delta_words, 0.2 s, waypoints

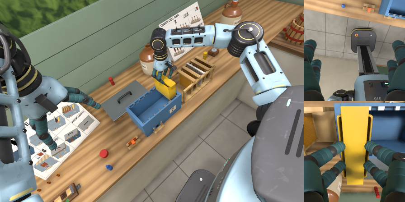R -24 566 542, 0 100 0, -76 0 -65, 28, tips 19 -21 130, 19 23 131, -19 23 131, -19 -22 131. L -247 295 172, 0 100 0, 65 0 76, 112, tips 19 66 131, 19 -66 131, -19 -66 131, -19 66 131. Base. Camera 1673, -12 81 57, 99 15 0

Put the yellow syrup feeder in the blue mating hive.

R down 48 tipaway 0 close 15t500517494i500472488m500472488r500528488 L right 0 tipaway 0 B500500500
